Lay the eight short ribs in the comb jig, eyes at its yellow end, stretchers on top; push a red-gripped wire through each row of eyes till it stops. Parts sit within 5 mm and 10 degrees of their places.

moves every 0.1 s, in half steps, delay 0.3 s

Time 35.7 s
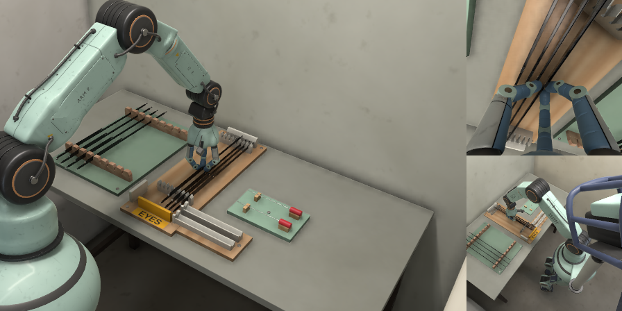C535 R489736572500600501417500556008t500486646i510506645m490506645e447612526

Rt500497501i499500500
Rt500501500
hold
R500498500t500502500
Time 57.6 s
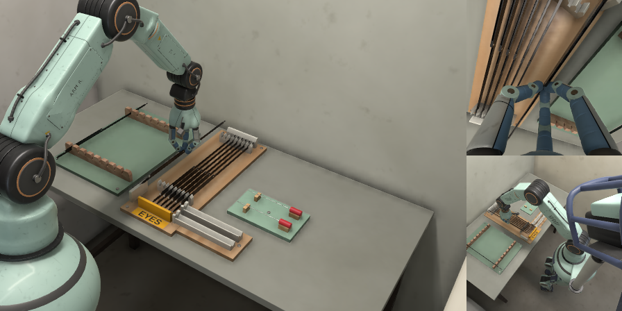C535 R476728580499600501417499556000t500490646i506504646m495504646e438606528

hold
hold
hold
R498506499
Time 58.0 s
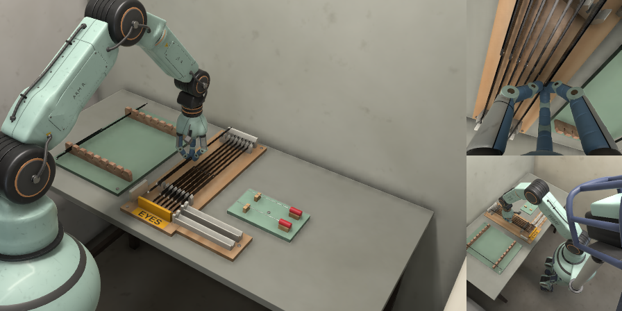C535 R480731578500600501417499556000t500490646i506504646m495504646e442609527

R498512499503500499500
R500516500503502499500
R500516500t500512494i487492491m514491491
R499516502t500504498i495497497m505497497
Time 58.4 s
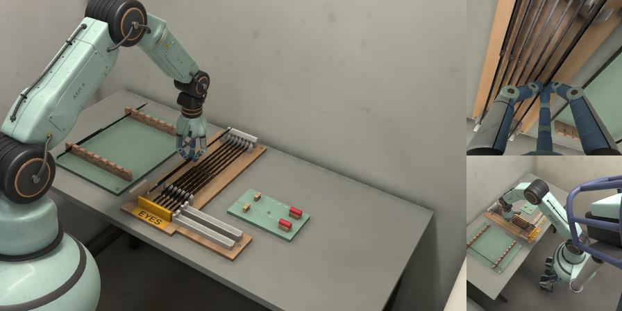C535 R480732578500600501417499556000t500490646i506504646m495504646e442609528

R499514502t500499500i501500500m499500500
Rt500497500i502501500m497501500
Rt500495500i504502500m496502500
R500498500t500492500i508504500m491504500
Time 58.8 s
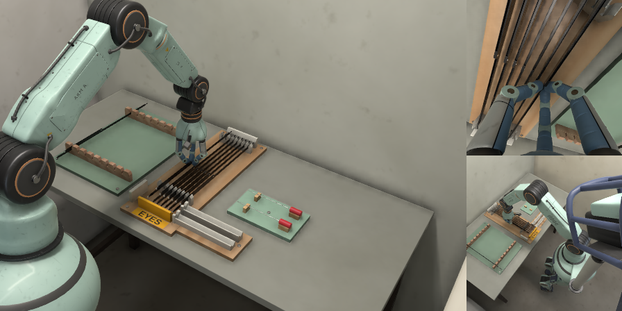C535 R480736578500600502417499556002t500489647i507505646m494505646e443611529

Rt500492500m491504500
Rt500492500i505502500m494502500
R503500499t500494501m498500500
Rt500497501
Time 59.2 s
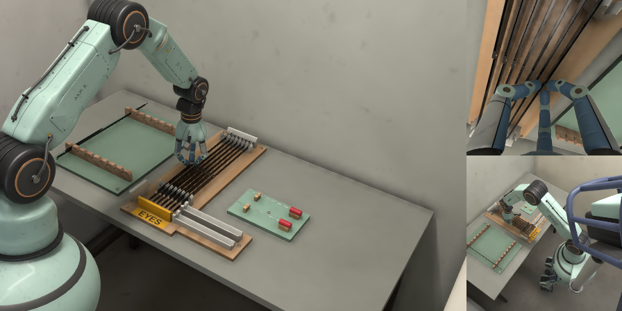C535 R480736578500600502417499556013t500485646i512508646m488508646e443611529

R500500500t500503500
Rt500504500
R500498500t500504500
R500486500
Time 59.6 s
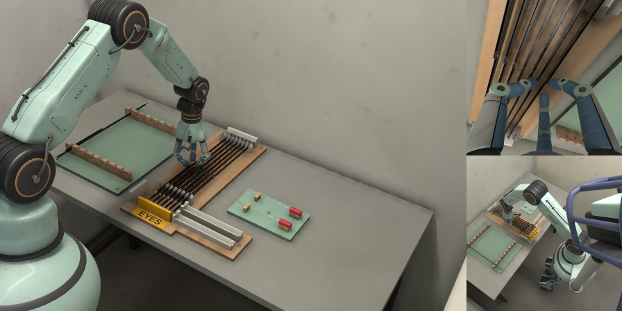C535 R480736578500600502417499556023t500478647i515509646m485509646e443611529

R497474503
R483466511497498501500
R464466520
R441478535
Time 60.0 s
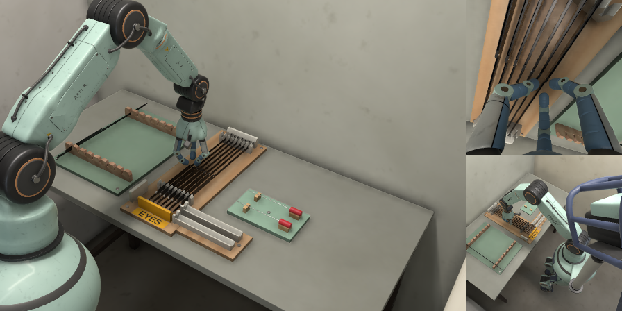C535 R480734578500600502417499556019t500482646i516509646m485509646e442610528

R422492545
R416498551
R412500554
R410500555
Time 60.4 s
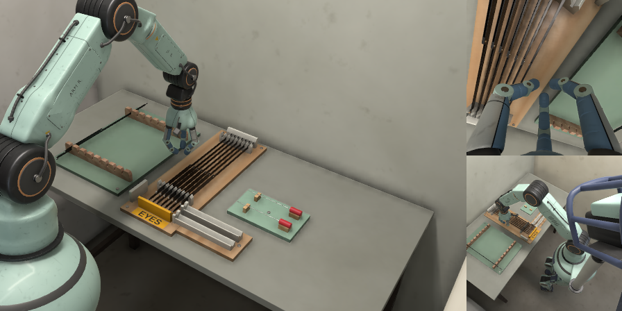C535 R470728584500600501417500556019t500482646i516509646m485509646e437607529

R410498553
R413498552
R413500552
R413500552
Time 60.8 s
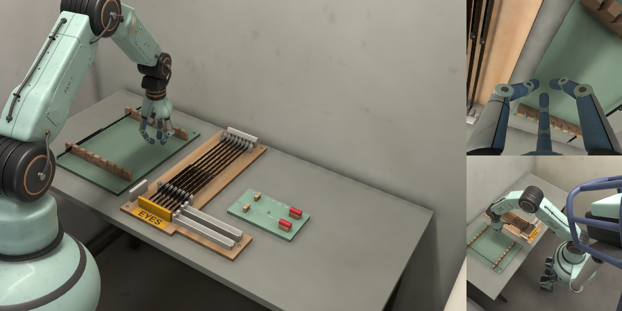C535 R451728596500600501417500556019t500482646i516509646m485509646e427607534

R410500553
R413500552
R412498554
R416500551
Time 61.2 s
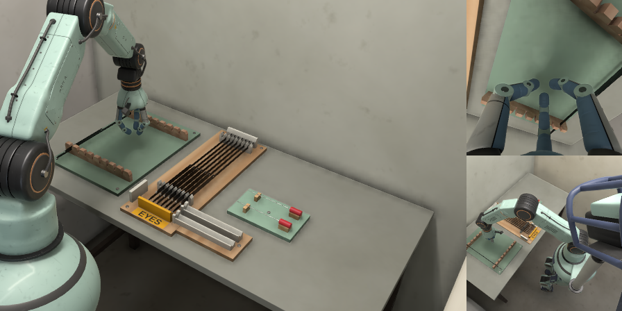C535 R431728607500600500417500556019t500482646i516509646m485509646e418611540

R422502547
R441510535
R463522522
R480534512
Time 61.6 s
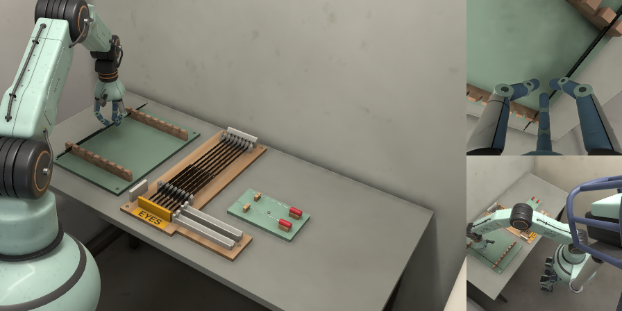C535 R412727619500600500417500556019t500483646i516509646m485509646e408617545

R491540505
R497538501
R500530500
R500518500
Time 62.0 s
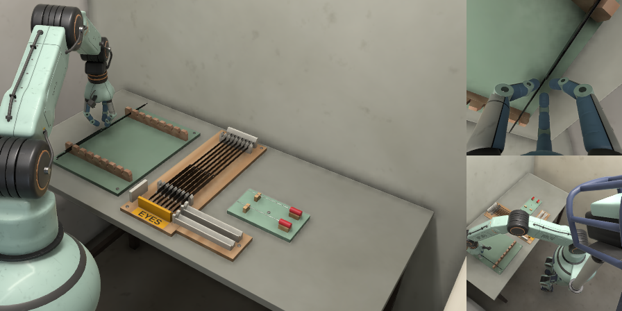C535 R405733623500600500417500556019t500483646i516509646m485509646e403624549

hold
hold
hold
Rt500505500i497498500m504498500
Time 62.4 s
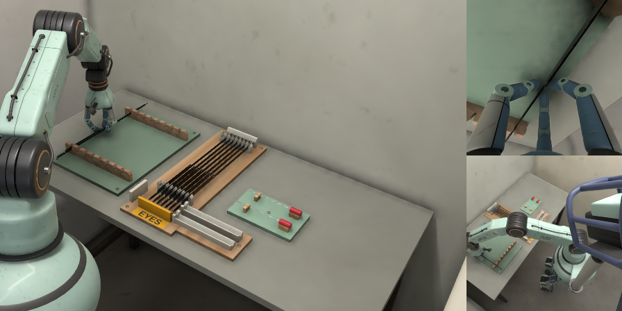C535 R405738623500600501417499556019t500483646i516509646m485509646e403628550

hold
Rt500505500i497498500
Rt500505500i496498500m504498500
Rt500505500
Rt500499500i496498500m504498500
R500500500t500499499i496497500m499500500
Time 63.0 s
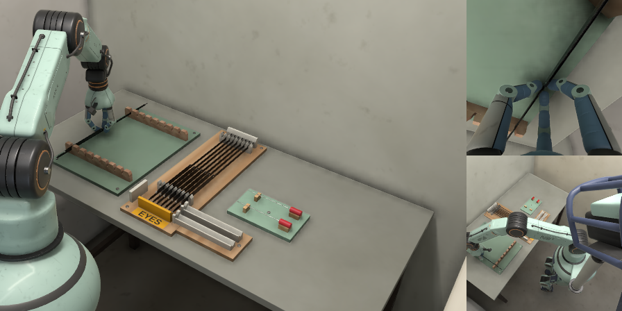C535 R405738623500600501417499556011t500488647i513507646m488507646e403628550

Ri496497500
Ri495497500
Ri495497500
Rt500505497i493495495m507496496
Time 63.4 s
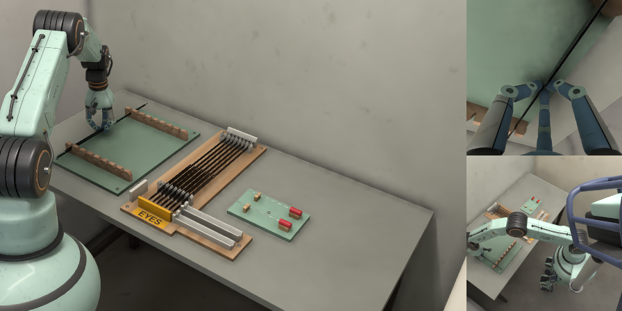C535 R405738623500600501417499556008t500487647i509506647m490506647e403628550

Rt500511495i487492490m514492492
Rt500515492i483489486m519489488
hold
R500494500m515491490
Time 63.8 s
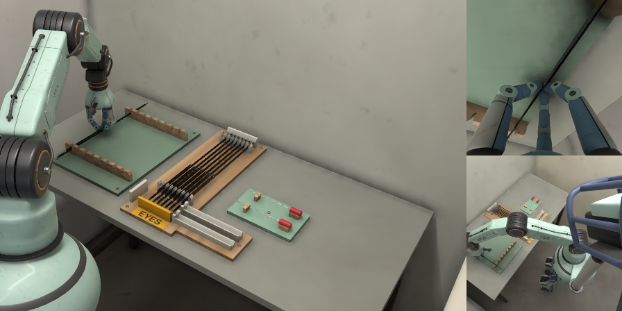C535 R405738623500600501417499556003t500488646i505504647m491505645e403628550

R500484500
R503466499
R506448496
R522448487
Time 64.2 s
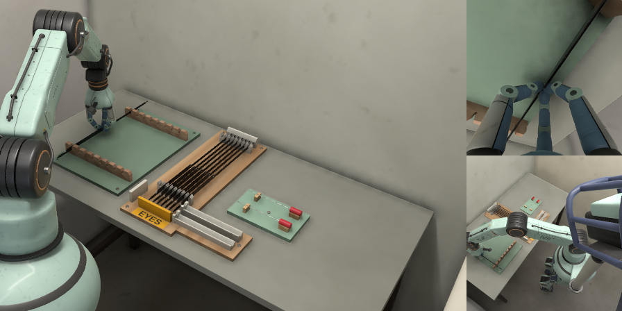C535 R405737623500600501417499556000t500489646i505504646m493504644e403627550

R542466476
R564482463
R578494453
R587498448
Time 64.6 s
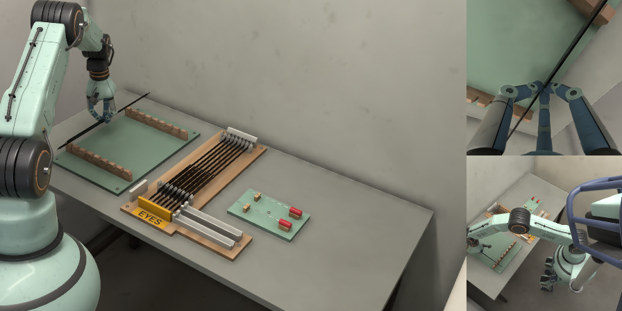C535 R408728621500600501417499556000t500489646i505504646m493504644e404621547

R590500447i485490489
R590500447
R590502445
R590502447
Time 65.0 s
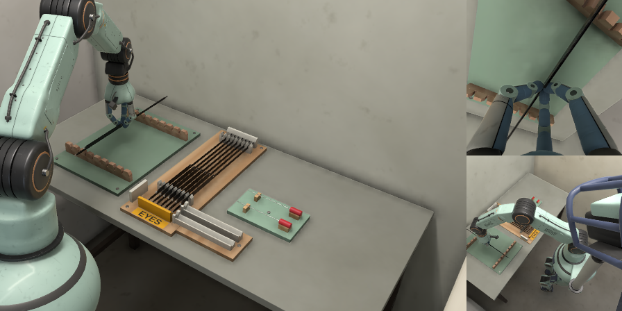C535 R425726611499600501417499556000t500489646i505504646m493504644e413613542

R590500447
R588500446
R590500447
R587500448
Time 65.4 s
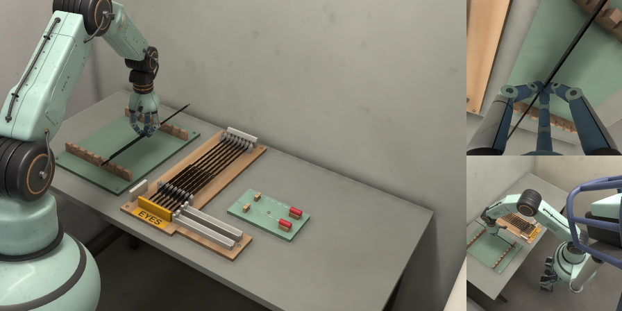C535 R445726599499600501417499556000t500489646i505504646m493504644e422608536

R587500448
R578504453
R561512464
R542518476
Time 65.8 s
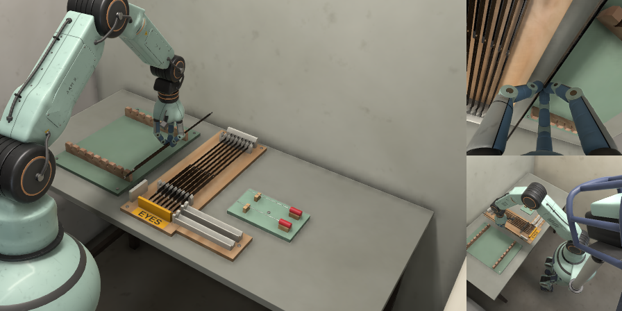C535 R465727587499600501417499556000t500489646i505504646m493504644e432606531

R519520490
R505518498
hold
hold
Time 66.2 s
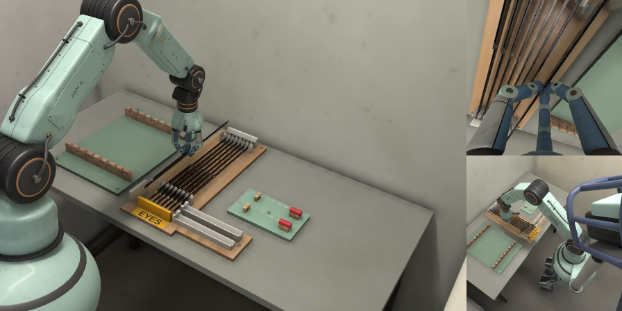C535 R477729580499600501417499556000t500489646i505504646m493504644e440607528

R498500499
hold
R500502500t500515492i486491490
R499508497
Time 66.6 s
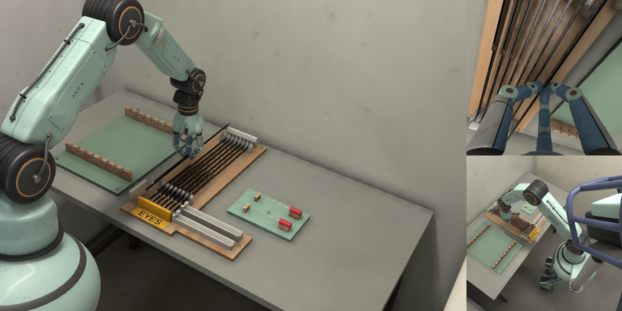C535 R477731580500600501417499556000t500489646i505504646m493504644e440609528

R499514497499498502500
R498518499
R498518499t500507496i492495495m508495495
R498516499t500499500i499500500m500499500
